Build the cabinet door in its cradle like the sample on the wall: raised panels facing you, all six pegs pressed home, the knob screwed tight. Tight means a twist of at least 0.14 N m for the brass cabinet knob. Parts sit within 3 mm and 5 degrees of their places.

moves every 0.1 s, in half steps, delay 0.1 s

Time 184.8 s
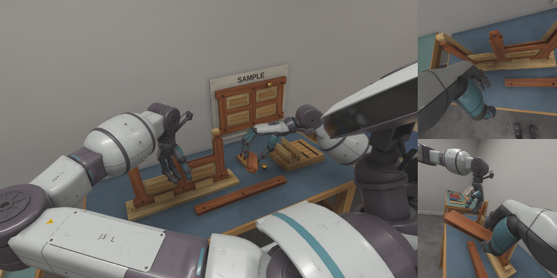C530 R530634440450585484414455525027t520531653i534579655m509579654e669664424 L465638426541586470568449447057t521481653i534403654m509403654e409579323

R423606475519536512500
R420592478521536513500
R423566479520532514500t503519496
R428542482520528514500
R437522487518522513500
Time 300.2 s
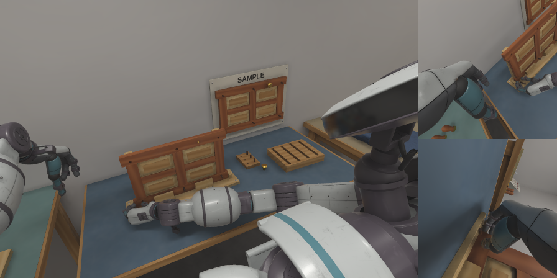C530 R407690441465536586408505460019t521538653i534577654m510579655e562662415 L373618405500600501509501400058t521492655i528389657m507439627e408588275

Lm501500485
Lt500503499
hold
Ri500504501
Lt499494502i500507502
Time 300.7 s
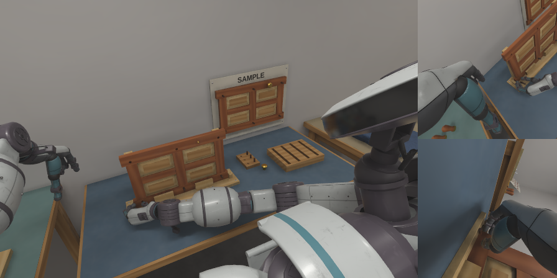C530 R407690441465536586408505460019t521538653i534577654m510579655e562662415 L373618405500600501509501400085t522514652i521371653m509446594e408588275

Lt499490502i500511502
Ri500505501 Lt500488501i500513501
Lt500489500i500511500
Lt500491499i500510499
Lt500491500i500510500
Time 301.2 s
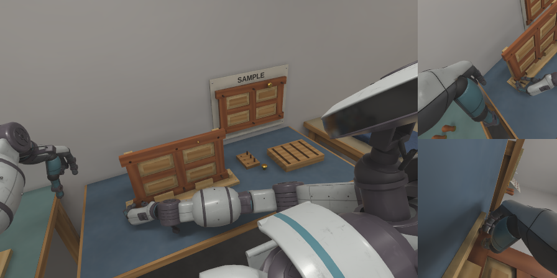C530 R407690441465536586408505460019t521538653i533577654m510579655e562662415 L373618405500600501509501400062t522499654i521388655m509446593e408588275

Lt500491499i500510494
Lt500491496i501510489
Lt501490489i502509484
Lt502489483i503508487
Li502509492
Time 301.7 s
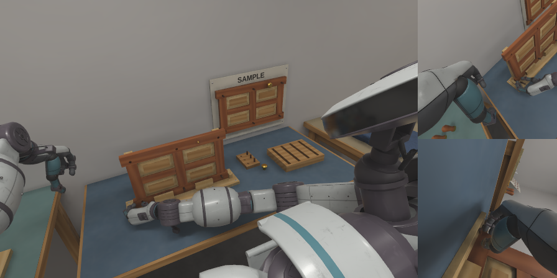C530 R407690441465536586408505460019t521538653i533577654m510579655e562662415 L373618405500600501509501400036t522482646i523406640m509446593e408588275

Lt501493491i502509498
Lt501493496i501506499
Lt500491498i500505500
Ri501505502 Lt500492499i500505500
Lt500497500
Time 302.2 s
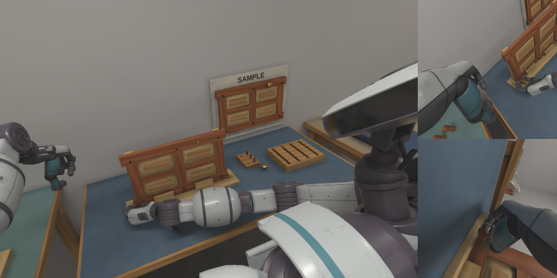C530 R407690441465536586408505460019t521538653i533577654m510579655e562662415 L373618405500600501509501400018t524470633i526417635m509446593e408588275

Lt500499500
Lt500499500i500501500
R497502510 Lt500497500
Lt500499499i500502499m500500499
R498502508 Lt501495498i501506498m500500497
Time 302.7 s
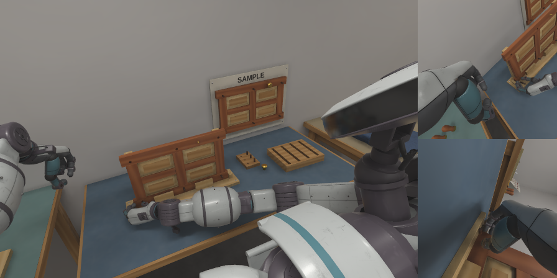C530 R407690441465536586408505460019t521538653i534577655m510579655e562662415 L373618405500600501509501400012t524466633i526420635m509446593e408588275

R502500496i500506501e498490508 Lt500498500i500499500m500500499
R504496482e498478517 L500506504500502500500t500497499i500502499
R507496468i500501500e501474521 L513524513501512503500t500500501i500497501m500500502
R513494460i500496499e504478520 L531546522504522504500m500500501
R527488460502500501500i500495499e517492520 L550572534505534507500
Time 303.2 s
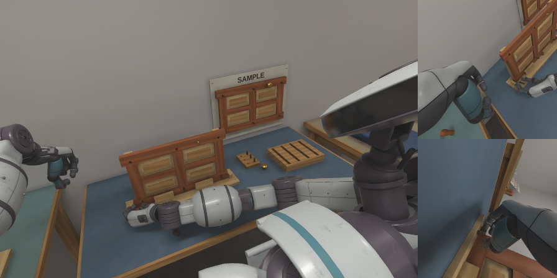C530 R409690437465535587408505461022t521538653i534582656m510579655e562659418 L375622407499600501503501400008t524462633i526422635m509446593e408588275

R541472467505500503500e532502521 L559588543506544510500
R560456479509500504500e551508528 L566600551508552511500
R574436490512500508500e566510533 L568604552508554511500
R588426495513500509500e578518532 L570608553508554511500
R594418496517500511500 L570608553508554511500
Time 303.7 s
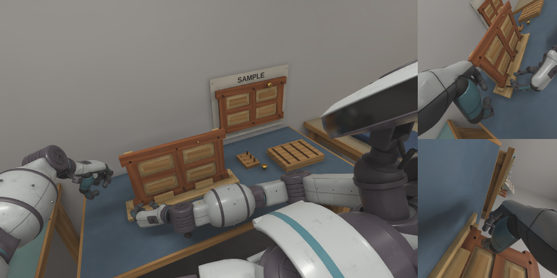C530 R423679431463528589408504461020t521538653i534578655m510579655e573659425 L390645419492599509462505408009t524463633i526420635m509446593e407591281

R597414495520502510500 L570608553509554509500
R594414496520502510500 L568606552509552509500e496522570
R592416495518502509500 L560602546506548510500
R589420497517500511500e570486530 L551592541507540508500
R578430496515500510500e561486526 L533582532504528504500
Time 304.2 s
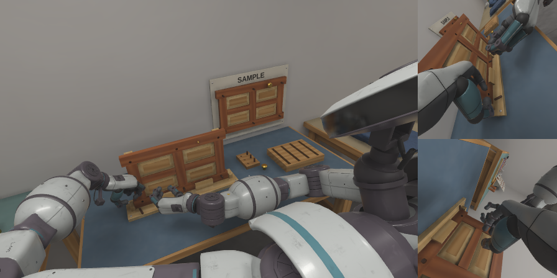C530 R447657429461512591408502461019t521538653i534578655m510579655e593660433 L407673433489597520425505434009t524463633i526420635m509446593e406596297

R564440496514502507500e550486521 L519570525503518504500
R547456496511502505500 L504556518
R532470498507502504500 L499542511502504501500
R515486501 L497522505
R504492500 L499508502500500500500
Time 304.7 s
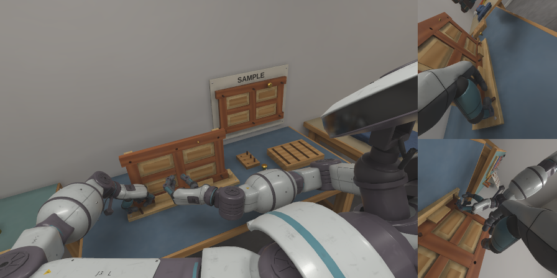C530 R460645428461502592408500461019t521538653i534578655m510579655e605657438 L410688438489597523418504443009t524463633i526420635m509446593e406603308

R500498500
hold
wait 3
L498518504500498500500
L496536507502496501500
L496544509
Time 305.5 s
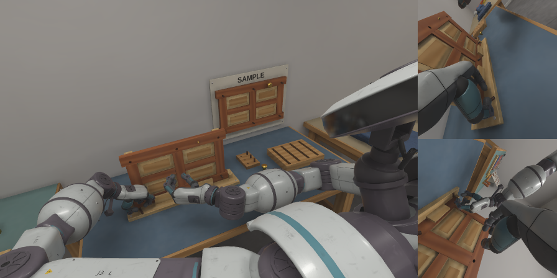C530 R461644428461501592408500461019t521538653i534578655m510579655e605657438 L410689438489597523418504443009t524463633i526420635m509446593e406604309

L496536509500498500500
L497520505e502502510
L499508502
hold
hold
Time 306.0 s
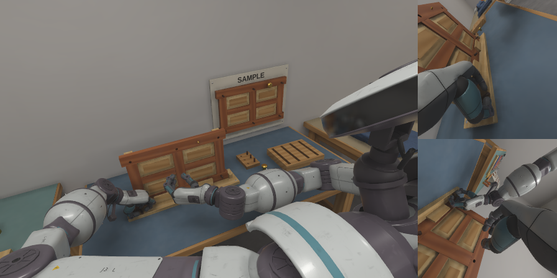C530 R460645429461501592408500461019t521538653i534578655m510579655e605657438 L409697440489597523419504441009t524463633i526420635m509446593e407606312

hold
hold
L500502500
L500504500
hold
hold
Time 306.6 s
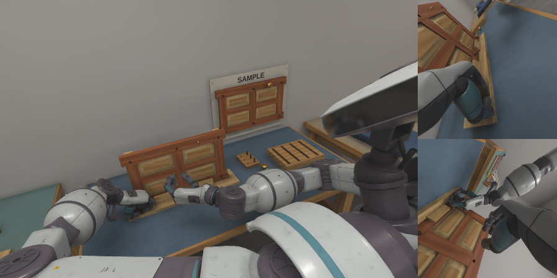C530 R460644428461501592408500461019t521538653i534578655m510579655e605657438 L409697440489597523419504441009t524463633i526420635m509446593e407607312

hold
Lt500497500i500503500
Lt500495500i500505500
Li500505500
Li501505500
Lt500498500i501505500
Lt500498500i501505500
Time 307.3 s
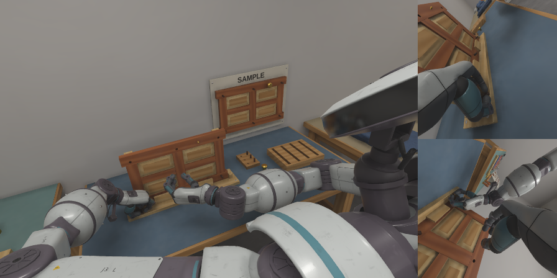C530 R460644428461501592408500461019t521538653i534578655m510579655e605657438 L409697440489597523419504441002t524458633i527426635m509446593e407607312

Lt499497500i500505500
Lt500496500i500505500
Lt500499500i499500500
Lt500499499i500501499m500500499
Lt501497498i501503498m500500496
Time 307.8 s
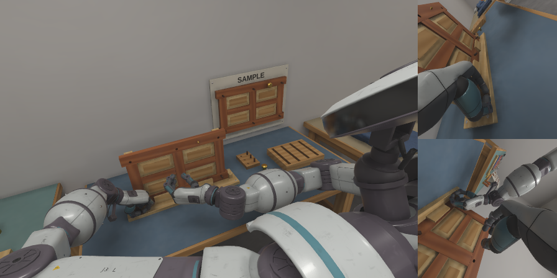C530 R461644428461501592408500461019t521538653i534578655m510579655e605657438 L409697440489597523419504441000t524456634i527431636m509446593e407607312

hold
Lm500500496
Lm500500496
Lt500498499m500500496
Li500502499m500500496
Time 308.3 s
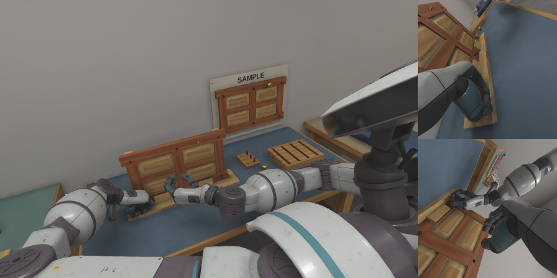C530 R460644428461501592408500461019t521538653i534578655m510579655e605657438 L409697440489597523419504441000t524456633i528431635m509446587e407607312

L500500500m500500498
L500496500
L500492500m500500501
L500488500
L500486500
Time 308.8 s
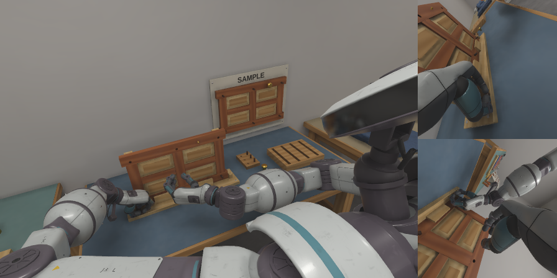C530 R460645428461501592408500461019t521538653i534578655m510579655e605657438 L409697440489597523419504441000t524456633i527431635m509446584e407606311

L500484500
L500488500
L500494500
hold
hold
